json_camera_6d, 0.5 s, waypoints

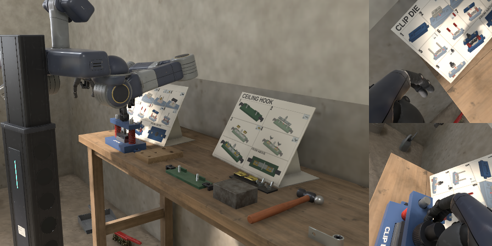R -275 -37 1868, 2 98 22, -25 -21 94, 35, tips 14 22 124, 24 71 125, 6 71 125, -10 41 57, -21 40 52. L -510 -144 2094, 0 97 22, -91 10 -41, 70, tips 15 -4 125, 24 -89 126, 7 -89 126, -10 -40 66, -22 -39 59. Base. Camera 526, 0 -98 -22
{"right": {"position": [-0.275, -0.037, 1.868], "rotation": [-0.967, 0.073, -0.243, -0.253, -0.209, 0.945], "gripper": 0.035, "thumb": [0.014, 0.022, 0.124], "index": [0.024, 0.071, 0.125], "middle": [0.006, 0.071, 0.125], "ring": [-0.010, 0.041, 0.057], "little": [-0.021, 0.040, 0.052]}, "left": {"position": [-0.510, -0.144, 2.094], "rotation": [0.425, 0.200, -0.883, -0.905, 0.098, -0.413], "gripper": 0.070, "thumb": [0.015, -0.004, 0.125], "index": [0.024, -0.089, 0.126], "middle": [0.007, -0.089, 0.126], "ring": [-0.010, -0.040, 0.066], "little": [-0.022, -0.039, 0.059]}, "base": [0.000, 0.000, 0.000]}

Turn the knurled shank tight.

{"right": {"position": [-0.274, -0.036, 1.868], "rotation": [-0.750, -0.126, 0.649, 0.661, -0.167, 0.731], "gripper": 0.020, "thumb": [0.016, 0.038, 0.120], "index": [0.023, 0.062, 0.123], "middle": [0.006, 0.061, 0.122], "ring": [-0.011, 0.042, 0.056], "little": [-0.021, 0.041, 0.051]}, "left": {"position": [-0.509, -0.143, 2.094], "rotation": [0.425, 0.201, -0.883, -0.905, 0.098, -0.413], "gripper": 0.071, "thumb": [0.015, -0.004, 0.125], "index": [0.024, -0.090, 0.125], "middle": [0.007, -0.089, 0.126], "ring": [-0.010, -0.040, 0.066], "little": [-0.021, -0.040, 0.059]}, "base": [0.000, 0.000, 0.000]}
